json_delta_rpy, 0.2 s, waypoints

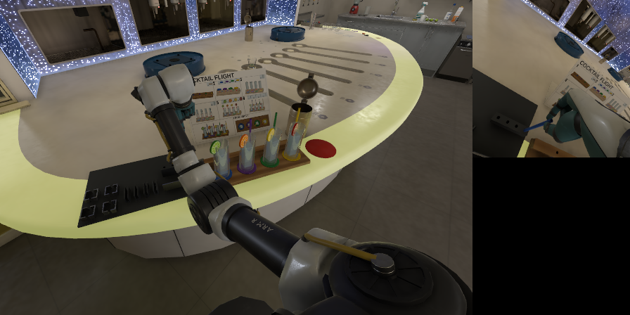R 649 -239 208, 0 0 -100, 94 -33 -1, 0, tips 15 37 124, 16 55 125, 7 44 65, -10 40 58, -21 41 53. Base. Head -35 41. Camera 66 -52 595, 60 -43 -67, -58 -81 1

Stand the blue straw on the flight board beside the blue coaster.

{"arm": {"position": {"x": 1.0, "y": 0.2, "z": 30.1}, "rotation": {"roll": -0.4, "pitch": -0.4, "yaw": -0.5}, "thumb": {"thumb_x": 1.3, "thumb_y": 7.6, "thumb_z": -2.2}, "index": {"index_x": 0.9, "index_y": -7.5, "index_z": -1.8}, "middle": {"middle_x": 0.0, "middle_y": -0.1, "middle_z": -1.3}, "ring": {"ring_x": 0.2, "ring_y": -0.2, "ring_z": -0.2}, "little": {"little_x": 0.2, "little_y": 0.3, "little_z": -0.8}}, "base": {"forward": -0.1, "left": 0.1, "turn_left": 0.0}, "head": {"pan": 0.1, "tilt": 0.0}}
